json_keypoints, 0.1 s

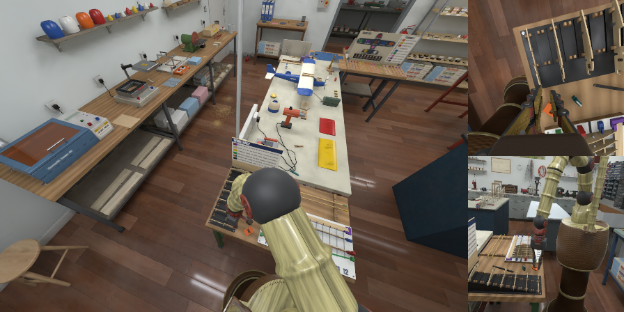R 266 392 85, 1 -1 -100, 100 9 1, 17. Base. Camera 37 242 1040, 51 36 -78, 58 -82 0
{"arm": {"points": [265.6, 392.9, 205.5, 248.0, 390.5, 85.4, 284.9, 394.0, 85.6]}, "base": [0.0, 0.0, 0.000]}

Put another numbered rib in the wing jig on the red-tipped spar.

{"arm": {"points": [246.6, 425.6, 199.8, 228.7, 421.6, 79.7, 264.8, 429.8, 79.8]}, "base": [-0.1, -0.1, 0.000]}
